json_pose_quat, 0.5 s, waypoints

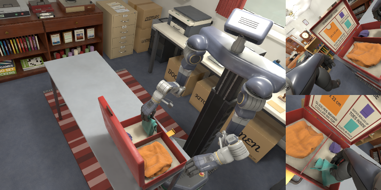R 386 -128 148, -22 0 -98, 98 -2 -22, 7, tips 13 39 123, 21 60 124, 4 62 124, -13 58 122, -27 59 109. L 411 273 217, 12 -6 -99, -89 43 -14, 45, tips 15 -17 124, 21 -77 125, 4 -77 125, -13 -77 122, -27 -79 109. Base. Camera 977 478 1120, -47 -56 -68, -84 53 13
{"right": {"position": [0.386, -0.128, 0.148], "rotation": [0.078, -0.709, -0.697, 0.077], "gripper": 0.007, "thumb": [0.013, 0.039, 0.123], "index": [0.021, 0.060, 0.124], "middle": [0.004, 0.062, 0.124], "ring": [-0.013, 0.058, 0.122], "little": [-0.027, 0.059, 0.109]}, "left": {"position": [0.411, 0.273, 0.217], "rotation": [0.036, -0.532, 0.844, -0.060], "gripper": 0.045, "thumb": [0.015, -0.017, 0.124], "index": [0.021, -0.077, 0.125], "middle": [0.004, -0.077, 0.125], "ring": [-0.013, -0.077, 0.122], "little": [-0.027, -0.079, 0.109]}, "base": [0.000, 0.000, 0.000]}

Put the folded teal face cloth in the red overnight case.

{"right": {"position": [0.374, -0.128, 0.127], "rotation": [0.106, -0.705, -0.694, 0.104], "gripper": 0.000, "thumb": [0.016, 0.048, 0.120], "index": [0.021, 0.054, 0.123], "middle": [0.004, 0.061, 0.124]}, "left": {"position": [0.410, 0.273, 0.217], "rotation": [0.036, -0.530, 0.845, -0.061], "gripper": 0.044}}
